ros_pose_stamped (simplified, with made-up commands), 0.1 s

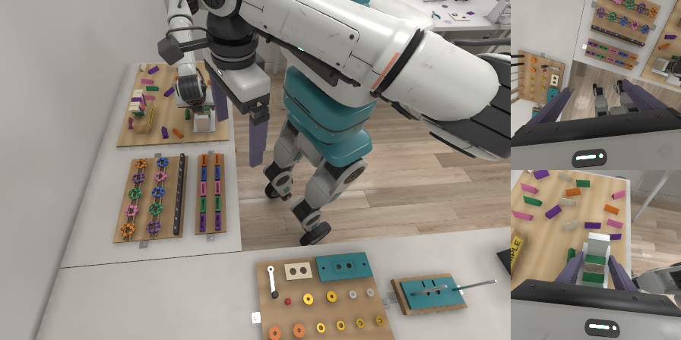R 360 -288 901, -26 -55 -79, -90 43 0, 61. L 423 123 1168, 0 0 -100, 0 -100 0, 128. Base. Camera 569 419 1532, -30 -47 -83, -86 52 2
right_pose: {position: {x: 0.3599, y: -0.2881, z: 0.9008}, orientation: {x: 0.506, y: -0.800, z: 0.173, w: 0.272}}
right_gripper: {position: 0.0614}
left_pose: {position: {x: 0.4227, y: 0.1230, z: 1.1682}, orientation: {x: -1.000, y: 0.000, z: -0.001, w: 0.000}}
left_gripper: {position: 0.1280}
base: {forward: 0.0000, left: 0.0000, turn_left: 0.000}

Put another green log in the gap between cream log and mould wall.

right_pose: {position: {x: 0.3599, y: -0.2881, z: 0.9038}, orientation: {x: 0.506, y: -0.800, z: 0.173, w: 0.272}}
base: {forward: -0.0002, left: 0.0000, turn_left: 0.000}
